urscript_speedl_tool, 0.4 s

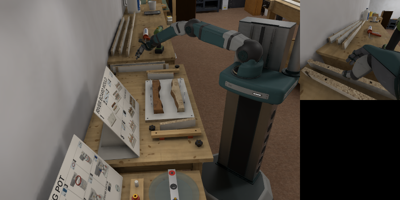R -140 674 1653, -63 78 -1, -1 0 100, 31, tips 15 24 124, 24 69 125, 6 70 125. Base. Camera 732, -4 54 84, 100 7 0

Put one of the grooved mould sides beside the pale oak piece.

speedl(in_tool([-0.016, -0.002, 0.024, 0.00, 0.00, 0.00]), a=5)
rq_move(173)
set_thumb([0.000, 0.000, 0.000])
set_index([0.000, 0.000, 0.000])
set_middle([0.000, 0.000, 0.000])
set_base([-0.001, 0.000, 0.003])
